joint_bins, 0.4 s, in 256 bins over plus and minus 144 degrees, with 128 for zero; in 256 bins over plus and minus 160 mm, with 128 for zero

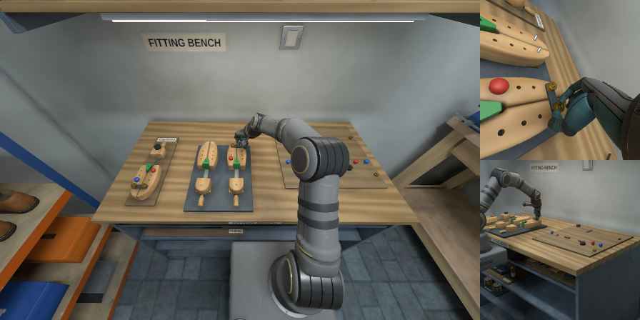R joints 4 36 19 85 12 29 -38, 591 154 57, -1 0 -100, 80 61 -1, 6, tips 14 25 90, 15 51 91, 6 36 59. Torso joints 473. Base. Head 0 49. Camera 17 159 621, 65 0 -76, 0 -100 0

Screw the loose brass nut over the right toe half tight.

92 131 90 128 115 131 185 0 128 131 128 128 125 127 128 128 126 128 128 128 128 128 128
